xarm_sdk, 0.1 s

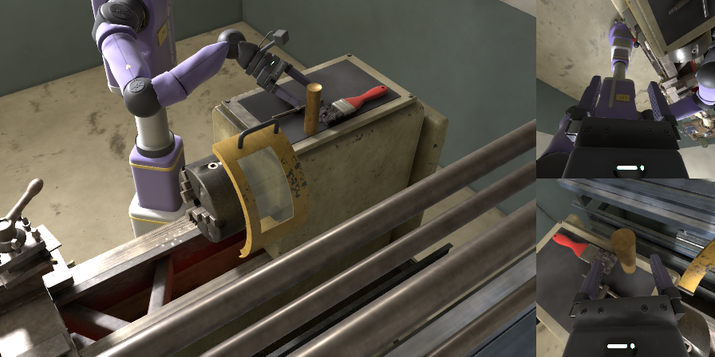R 472 -248 1390, 88 -16 -45, -18 -98 1, 68. L 328 -9 1557, 0 0 -100, 0 -100 0, 68. Camera 585 -1279 2093, -13 72 -68, 98 18 1
right.set_servo_cartesian([471.9, -248.2, 1390.1, 179.3, -63.0, -9.7])
right.set_gripper_position(850)
left.set_servo_cartesian([328.3, -8.6, 1556.5, -180.0, 0.0, 0.0])
left.set_gripper_position(850)

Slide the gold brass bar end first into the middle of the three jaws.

right.set_servo_cartesian([499.8, -253.7, 1375.0, 179.3, -63.2, -9.7])
left.set_servo_cartesian([329.6, -8.9, 1556.3, -180.0, 0.0, 0.0])
